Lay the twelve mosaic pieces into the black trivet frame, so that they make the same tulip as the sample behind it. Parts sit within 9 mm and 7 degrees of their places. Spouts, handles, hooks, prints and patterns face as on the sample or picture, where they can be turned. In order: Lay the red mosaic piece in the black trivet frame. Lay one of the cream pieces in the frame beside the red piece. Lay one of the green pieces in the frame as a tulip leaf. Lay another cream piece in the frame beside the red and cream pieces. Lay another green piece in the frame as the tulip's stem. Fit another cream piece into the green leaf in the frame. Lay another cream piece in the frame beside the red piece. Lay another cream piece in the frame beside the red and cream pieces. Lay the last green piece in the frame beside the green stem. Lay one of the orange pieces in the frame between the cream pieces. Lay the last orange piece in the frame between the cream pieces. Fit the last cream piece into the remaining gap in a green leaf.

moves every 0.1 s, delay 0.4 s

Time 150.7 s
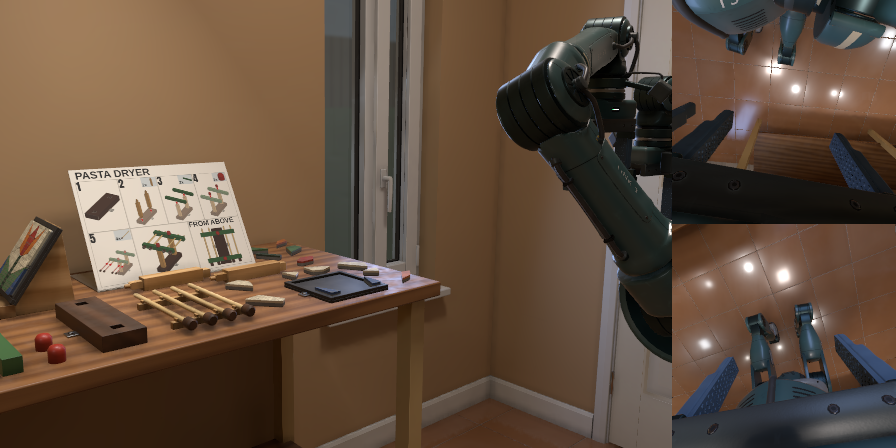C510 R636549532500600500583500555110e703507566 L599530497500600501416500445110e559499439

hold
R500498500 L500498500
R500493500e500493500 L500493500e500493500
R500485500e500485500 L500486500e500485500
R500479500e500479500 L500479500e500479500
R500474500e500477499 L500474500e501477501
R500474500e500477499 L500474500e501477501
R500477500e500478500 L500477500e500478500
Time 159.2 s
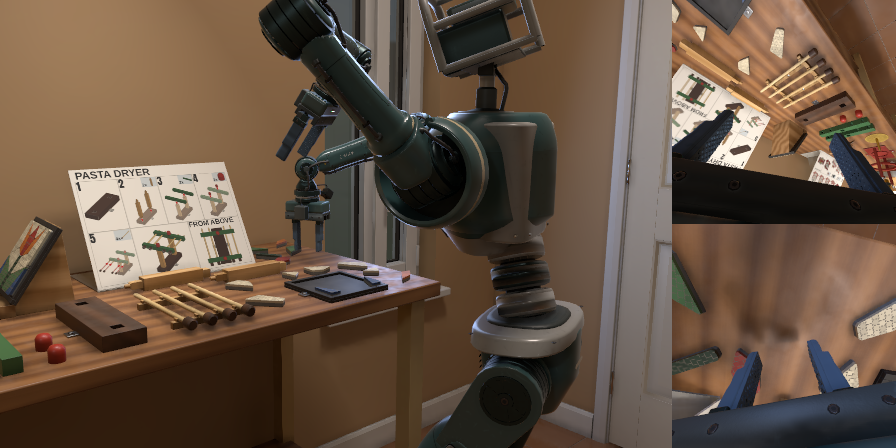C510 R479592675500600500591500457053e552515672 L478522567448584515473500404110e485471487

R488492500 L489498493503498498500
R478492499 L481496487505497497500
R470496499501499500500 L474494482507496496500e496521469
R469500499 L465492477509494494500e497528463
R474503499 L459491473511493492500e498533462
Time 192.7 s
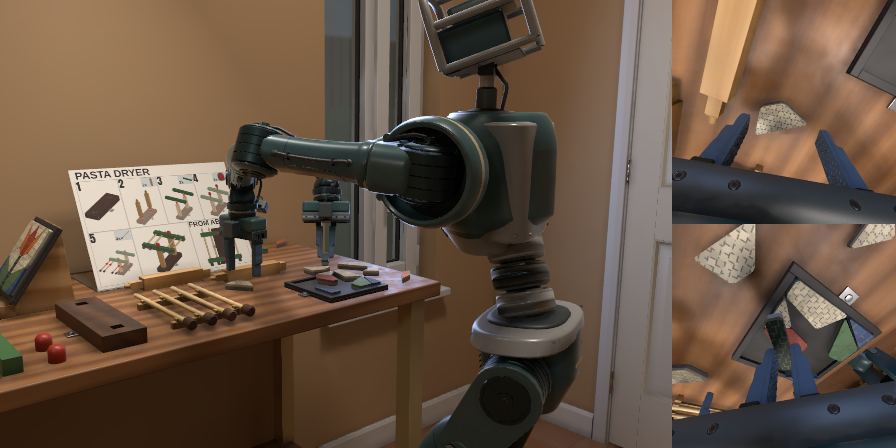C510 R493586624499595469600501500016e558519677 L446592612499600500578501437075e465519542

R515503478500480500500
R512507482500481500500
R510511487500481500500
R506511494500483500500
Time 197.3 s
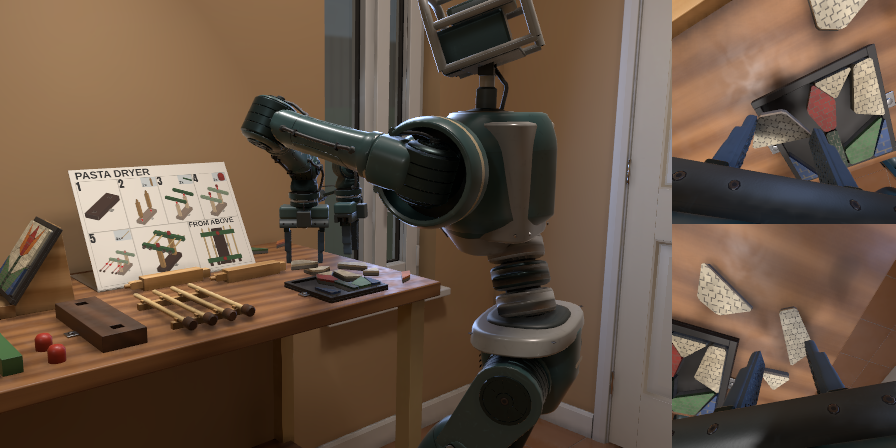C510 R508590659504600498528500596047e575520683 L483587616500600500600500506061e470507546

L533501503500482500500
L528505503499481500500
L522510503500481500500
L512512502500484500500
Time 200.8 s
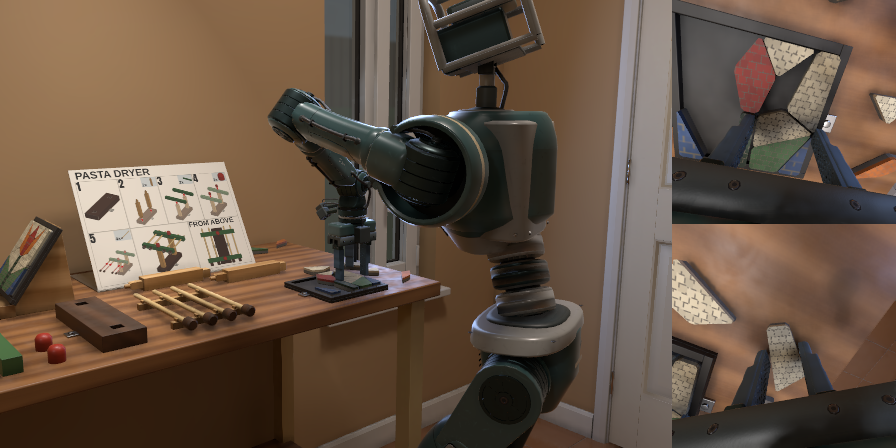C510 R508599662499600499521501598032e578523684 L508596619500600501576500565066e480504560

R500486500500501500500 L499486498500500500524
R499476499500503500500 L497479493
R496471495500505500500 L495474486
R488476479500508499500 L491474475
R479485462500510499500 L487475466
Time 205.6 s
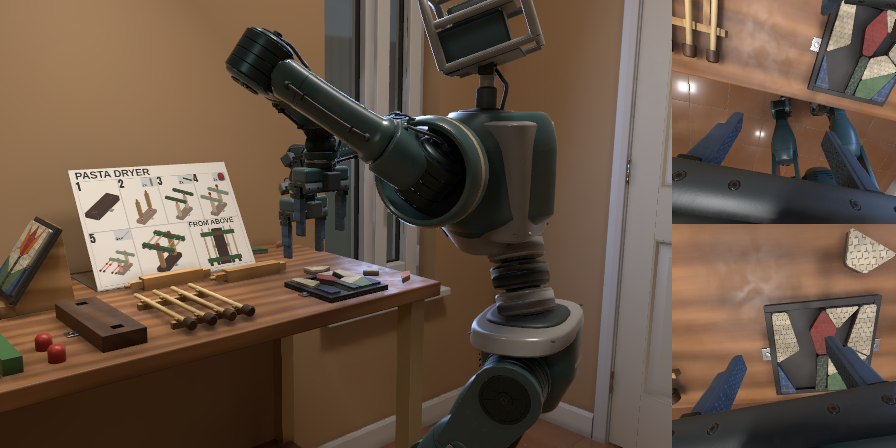C510 R481581612500600500567500574090e537515661 L491561573500600500576501565090e470483505

B490485523
B488481527
B486478532
B484475536
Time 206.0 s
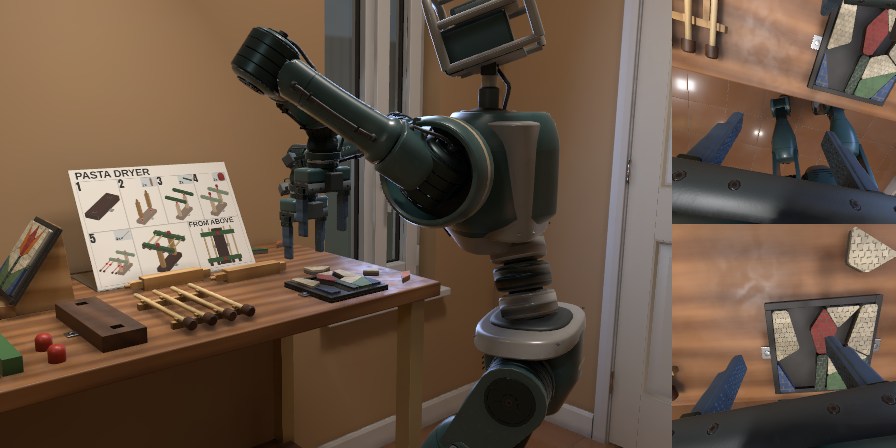C510 R481581611500600500565500576090e537515661 L493561572500600500575500567090e473483504

B483472540
R500500500 B481470544
B480467548
B479465551
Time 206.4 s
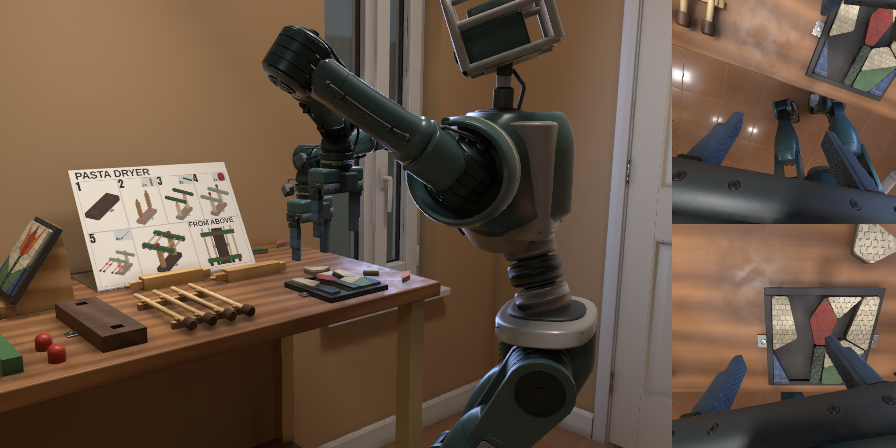C510 R485581607500600500558500581090e537515662 L500561570500600500569500573090e485483500

B478463554
B477462556
B476460558
B476459560
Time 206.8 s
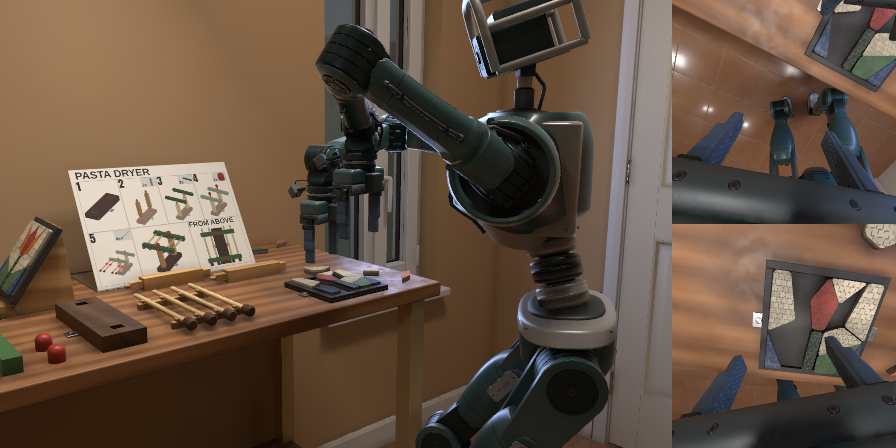C510 R492581602500600500547500588090e536515663 L512561567500600500559500581090e505483497

B475458561
B475458561
B475458561
B475458561
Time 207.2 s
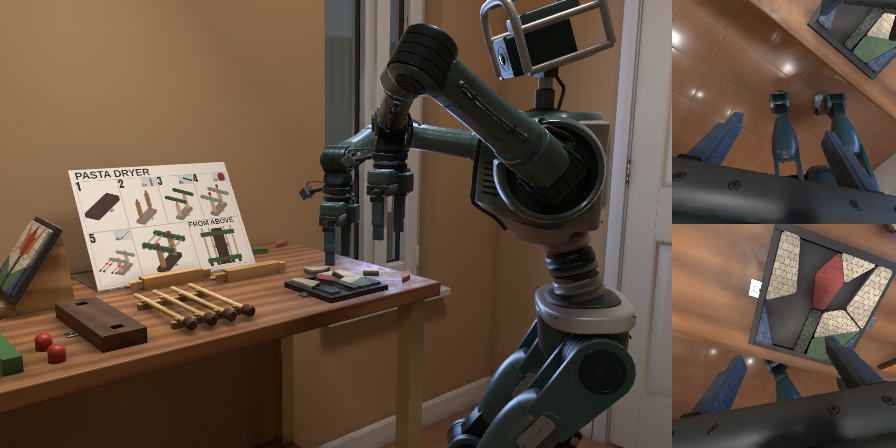C510 R502581597500600500532500595090e535515665 L527561566500600500544500590090e531483495

B476459560
B476460559
B477461557
B477462554
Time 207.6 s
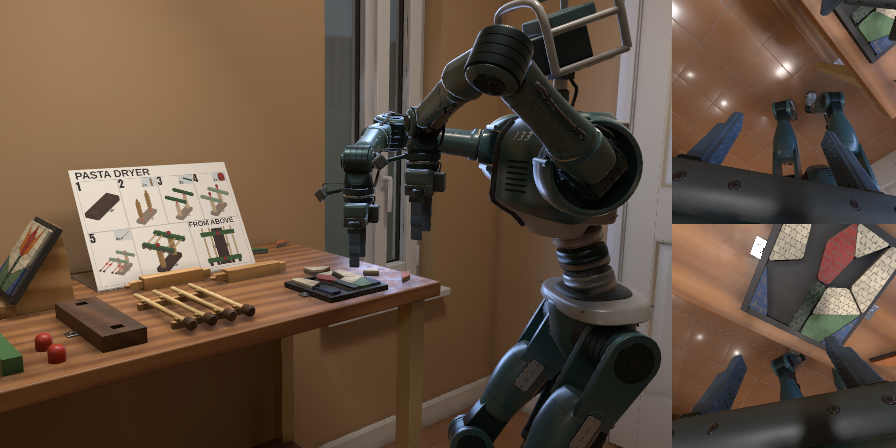C510 R513581594500600500514500599090e533515666 L543561568500600500528500596090e560483499

B478464552
B479466550
B481468547
B482471543
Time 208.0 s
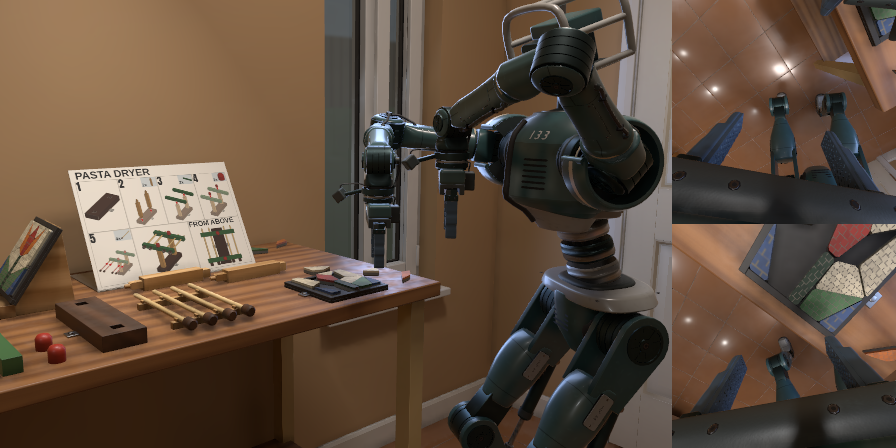C510 R523581593500600500497500600090e531515667 L558561572500600500511500599090e586483507

B484474539
B485477534
B487479530
B489483525
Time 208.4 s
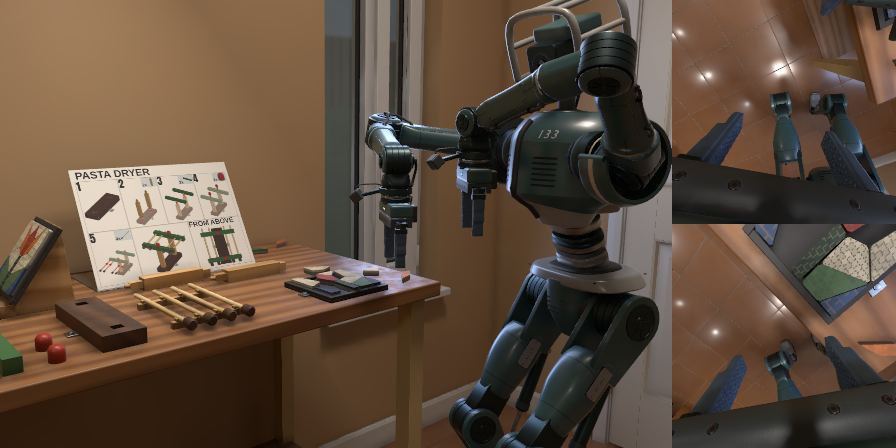C510 R532581593500600500483500599090e529515668 L570561578500600500497500600090e608483518

B491486521
B493490515
B496493510
B498497505
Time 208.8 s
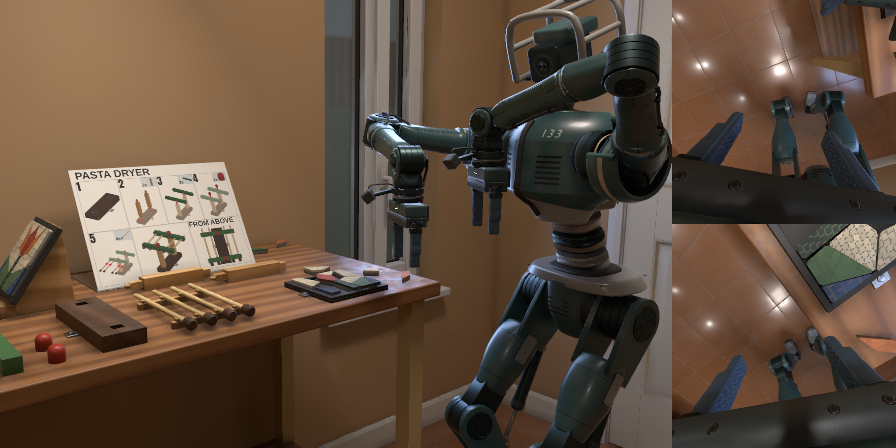C510 R538581594500600500474500596090e528515668 L577561582500600499487501599090e621483527

B500497502
B501493500
B502486500
B502480500
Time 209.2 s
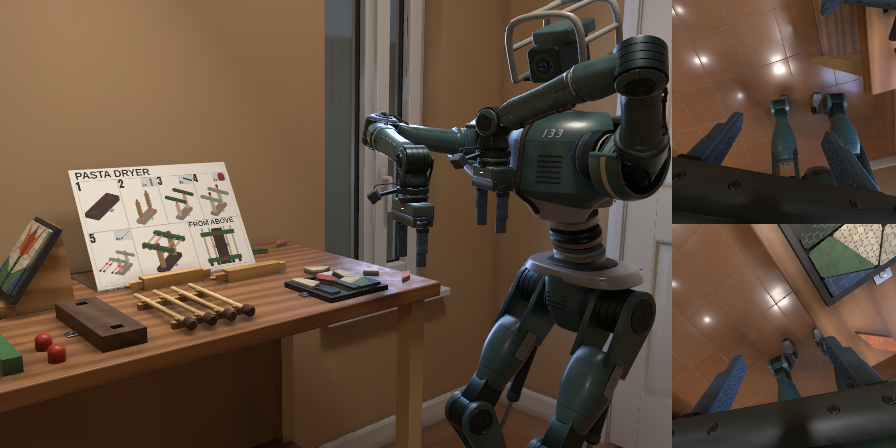C510 R541581595500600500470500595090e527515669 L580561585500600499483501599090e627483532

B503474500
B504470500
B505467500
B505465500
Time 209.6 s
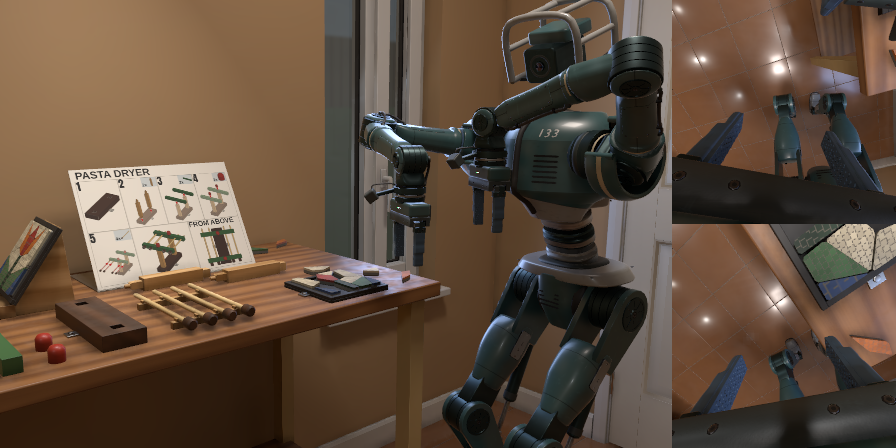C510 R539581598500600500469500595090e526515671 L578561587500600500483500598090e626483534

B504464500
B504464500
B504466500
B504469500
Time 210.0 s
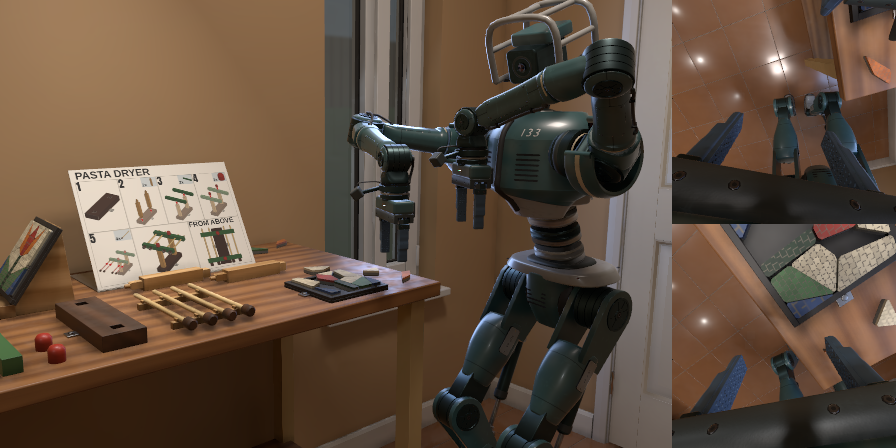C510 R531581608500600500470500595090e518515680 L570561598500600500483500598090e619483544

B504474500
B503479500
B502485500
B501491500
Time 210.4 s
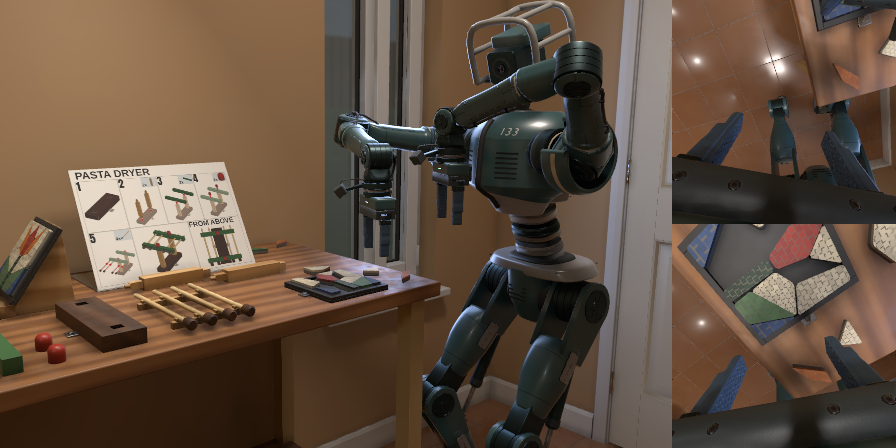C510 R522581620500600500470500595090e509515693 L561561610500600499483501598090e610483556

hold
hold
hold
hold
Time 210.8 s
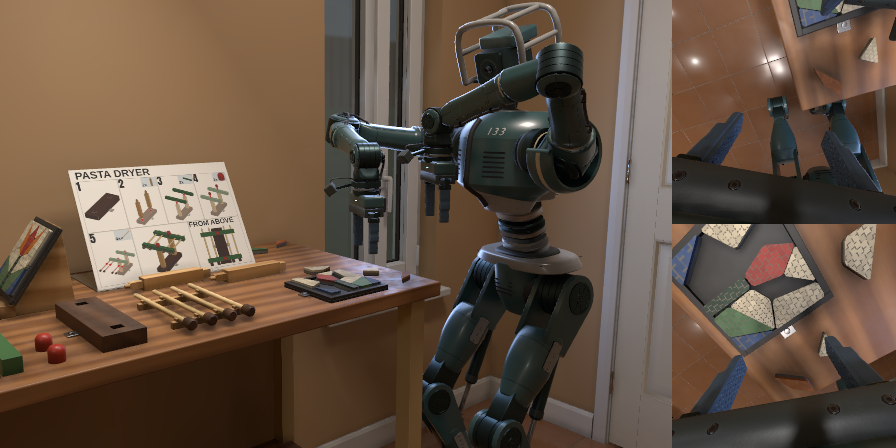C510 R517581627500600500470500595090e504515700 L556561617500600499483501598090e604483564

hold
R492501509500500500468 L494505505500496500460
R484502520 L487511511500493500460
R473503533500501500500 L478518519500490500460
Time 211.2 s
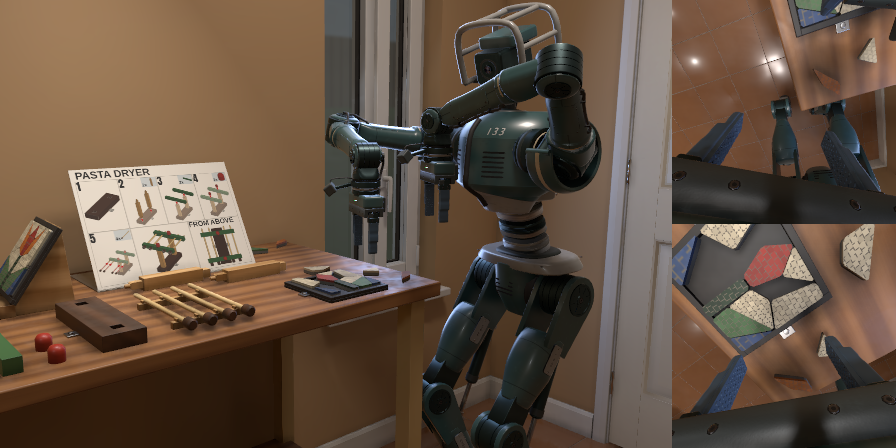C510 R517581627500600500470500595090e503515701 L556561617500600499483501598090e604483564

R468504541 L473522524500488500463
R465504545500501500500 L471525526500487500500
R466504546 L470525526500488500500
R466504546501501500500 L470524526500488501500
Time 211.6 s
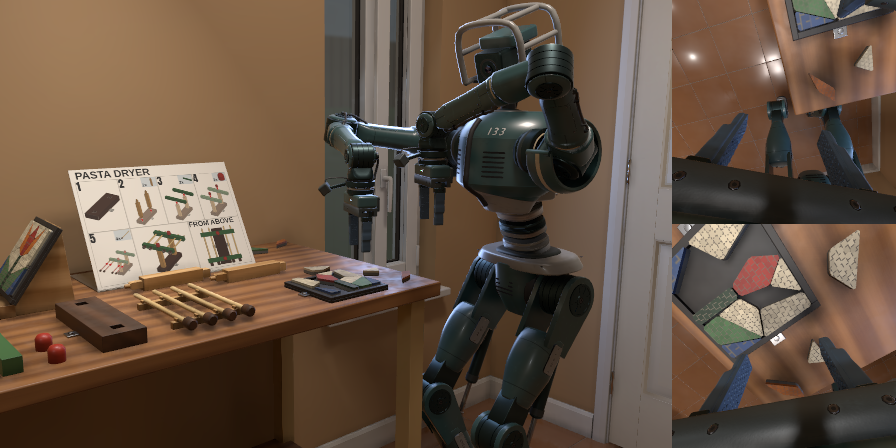C510 R513582632500600500470500595073e502515705 L552564620500600500476500597076e600483566

R466504546e503502540 L470524526500488501500
R465504546501501500500e505502538 L470525526500487501500
R465504545500501500500e507502537 L471525525500487500500
R464504545500501500500e508504534 L475523522500488501500
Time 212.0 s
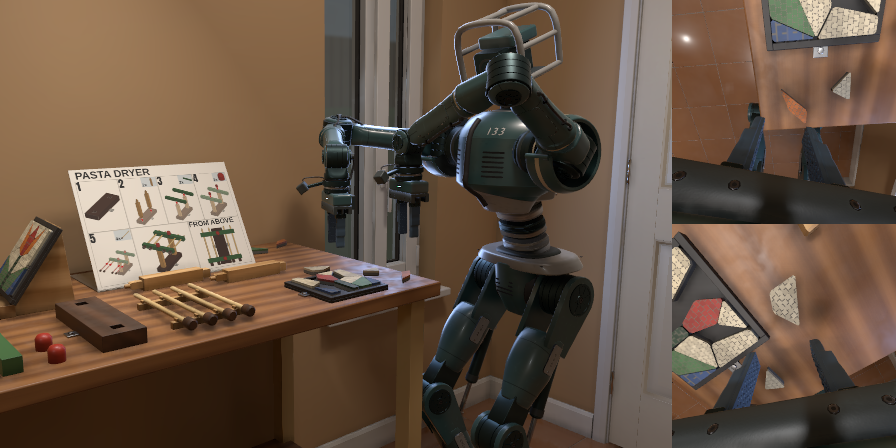C510 R498583651500600499471501596058e500517724 L540575630501600500459501591043e584486577

R463503543500501500500e508505529 L480521518501488501500
R461504542e507503522 L487518512501489501500
R460504541501501500500 L492514506500491500500
R458504539 L497508502500495500500
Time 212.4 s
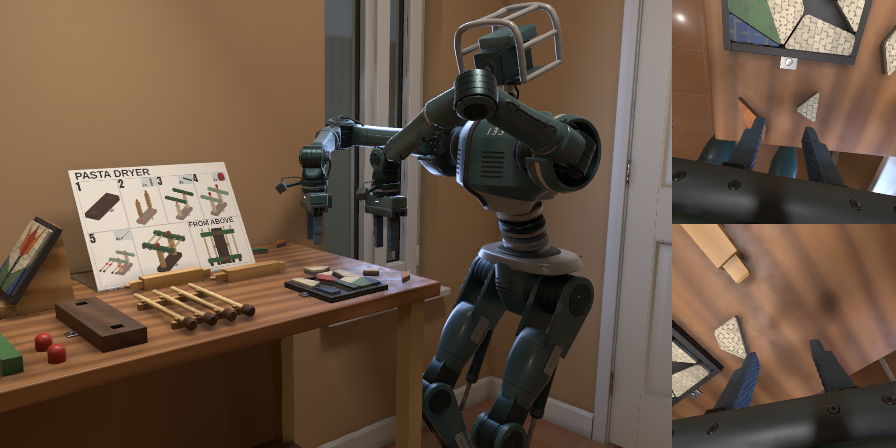C510 R483585670500600500472501596058e502518741 L528585641501600499443501582043e570493589

R456504537
R454504534500501500500
R454504531
R457505527501501501500
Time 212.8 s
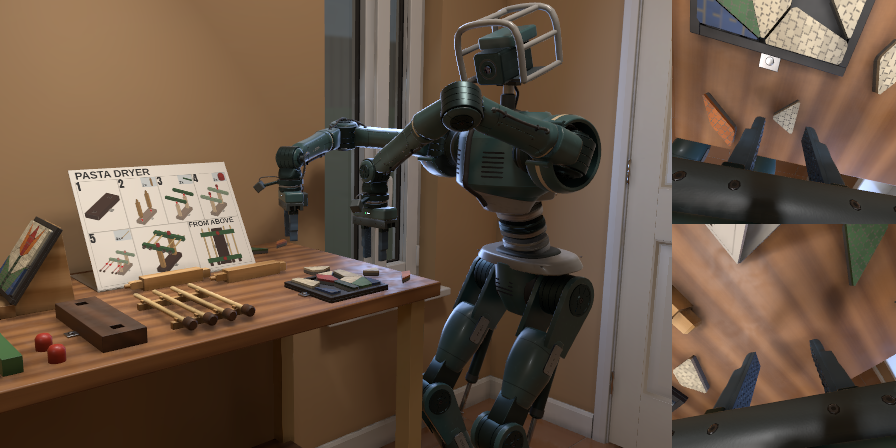C510 R466586687501600500473500596058e505519751 L523592645500600500432500573043e565499596

R463505521501501501500
R473508513
R483510507
R492508502
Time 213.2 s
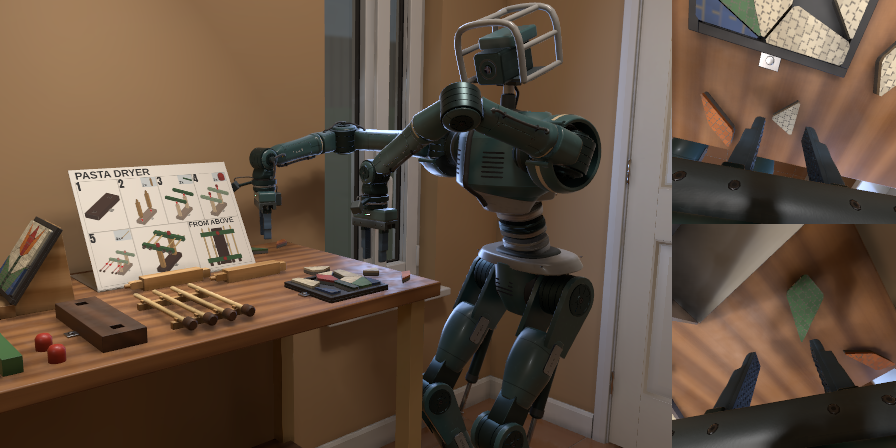C510 R447588701501600499475501597058e505522750 L523592646500600500431500573043e565499596

hold
hold
hold
L500508500
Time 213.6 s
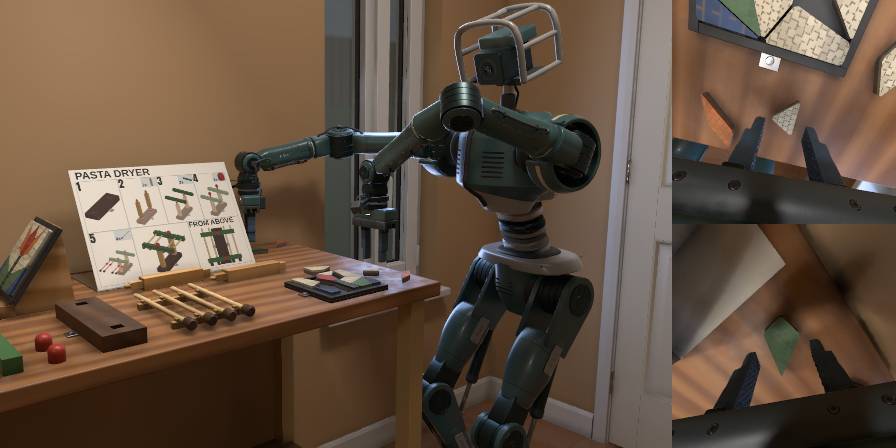C510 R437592707500600500475500597058e502525743 L523592645500600500431500573043e565499596

L500516500
L500517500
L499512500500500501500
L500506500
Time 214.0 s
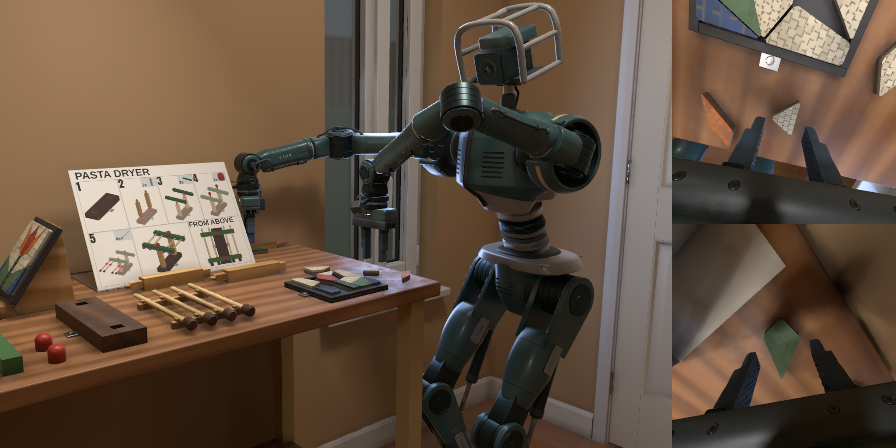C510 R437592707500600500475500597058e502526743 L523592645500600500431500573043e565499596

hold
hold
L500500500500500500477
hold
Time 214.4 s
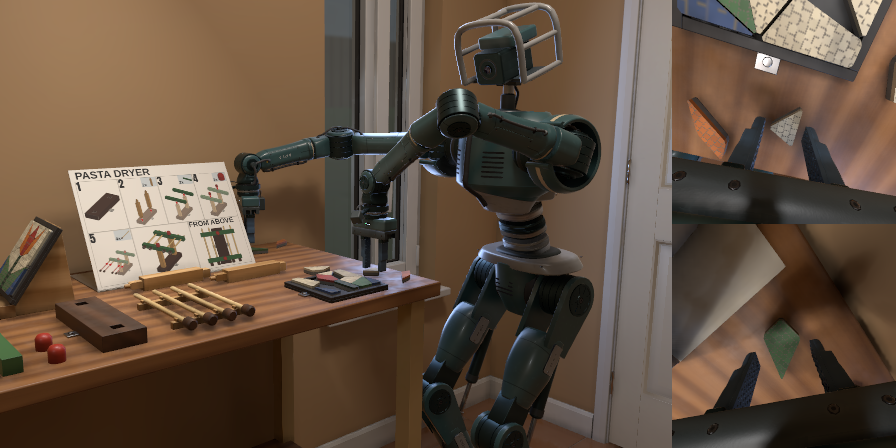C510 R437592707500600500475500597058e502526743 L523598645500600500431500572043e563503597

hold
hold
hold
hold
L499499500
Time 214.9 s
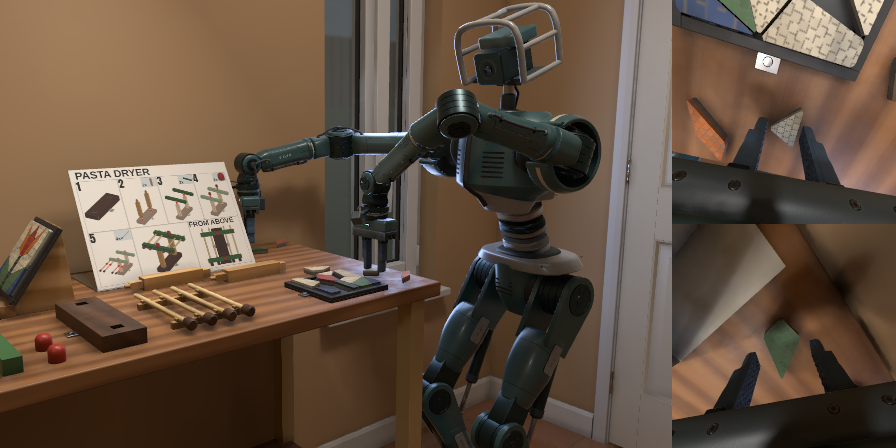C510 R437592707500600500475500597058e502526743 L523599645500600500431500572033e563503597

L499493500500500500490
L499486500
L498477499
L494473496
L479478487500501500500
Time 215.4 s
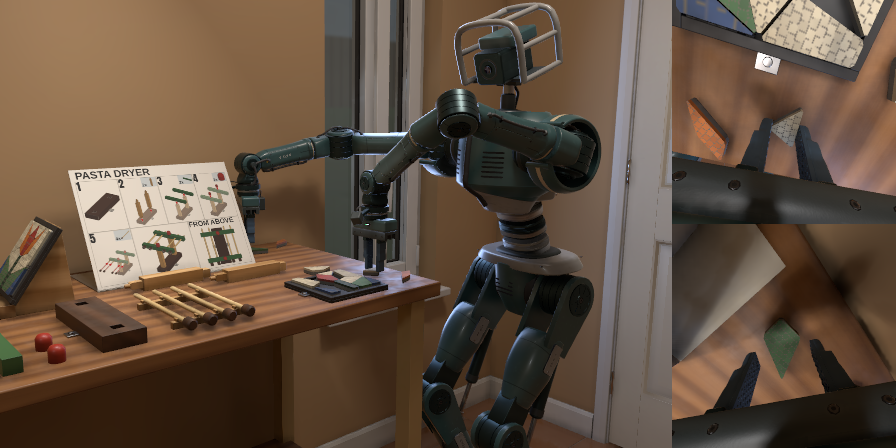C510 R437592707500600500475500597058e502526743 L523598645500600500431500572028e563503597

L465488477
L456496472500502500500
L454499471
L455501472499502500500
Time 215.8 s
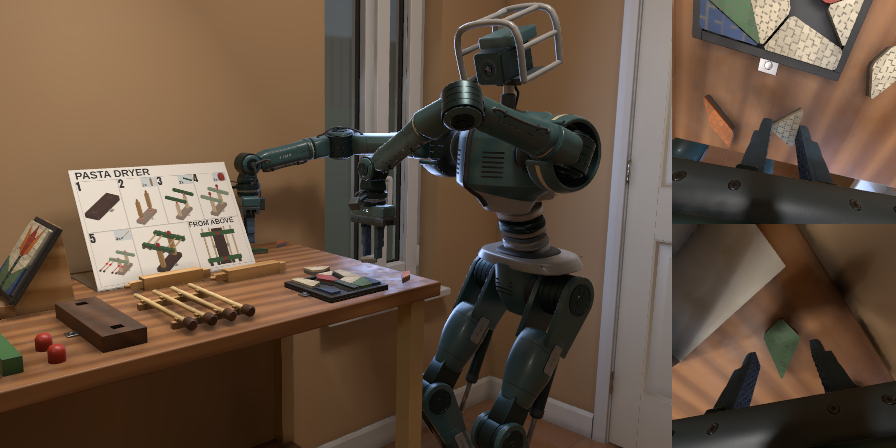C510 R437592707500600500475500597058e502526743 L521589644500600500431500573028e565499596

L455501472
L459502475500502501500
L465504480500502501500
L477509487
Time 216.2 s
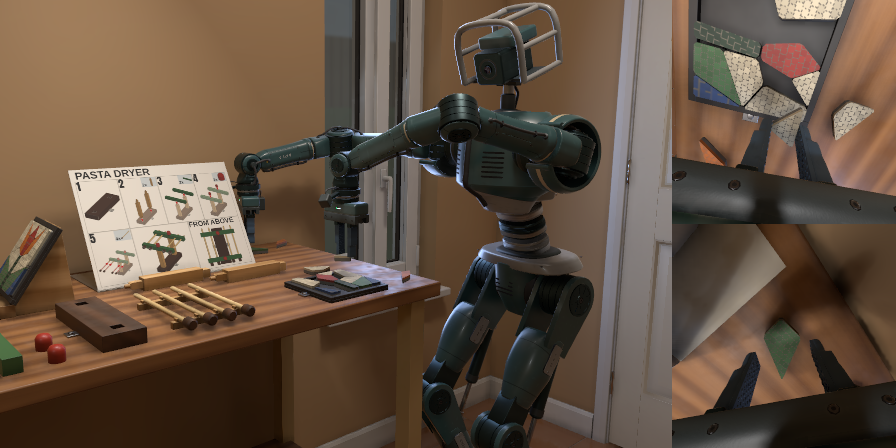C510 R437592707500600500475500597058e502526743 L503587633500600500433500574028e563505595

L488512493499501501500
L495509497
hold
hold
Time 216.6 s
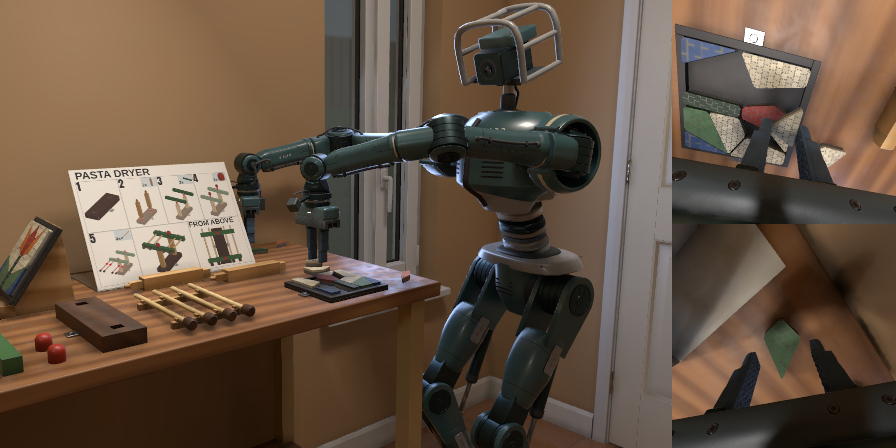C510 R437592707500600500475500597058e502526743 L487588623501600501435500576028e558517602

L500500500
L500501500
L500504500501500500500
R500501500 L500507501
R499508500500501500500 L500508500
